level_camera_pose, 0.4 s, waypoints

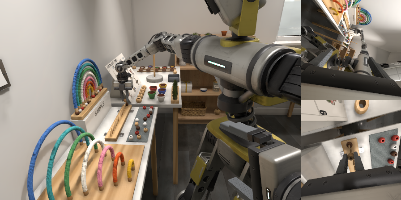R -185 509 1140, 0 100 0, 99 0 -12, 19. L 141 258 295, -27 25 93, -15 -96 22, 110. Base. Camera 587, -2 42 91, 100 5 0
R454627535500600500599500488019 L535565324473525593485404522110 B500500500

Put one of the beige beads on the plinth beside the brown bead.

R454629535500600500599500488014
